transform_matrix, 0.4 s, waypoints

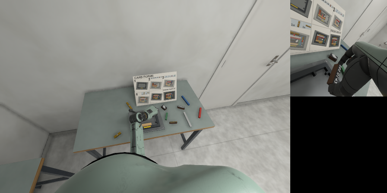R 496 -349 102, 11 -25 -96, 16 -95 26, 41, tips 19 15 149, 20 96 150, 8 54 76, -14 51 68. Base. Head -31 50. Camera 95 -40 939, 55 -34 -77, -52 -85 0
matrix: 0.981 0.160 0.110 0.496 0.183 -0.951 -0.249 -0.349 0.064 0.264 -0.962 0.102; gripper: 0.041; thumb: 0.019 0.015 0.149; index: 0.020 0.096 0.150; middle: 0.008 0.054 0.076; ring: -0.014 0.051 0.068
base: 0.000 0.000 0.000
head: -0.550 0.873

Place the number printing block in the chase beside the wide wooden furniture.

matrix: 0.994 -0.045 -0.097 0.499 -0.057 -0.990 -0.129 -0.321 -0.091 0.133 -0.987 0.095; gripper: 0.026; thumb: 0.021 0.033 0.147; index: 0.022 0.079 0.148; middle: 0.008 0.053 0.076
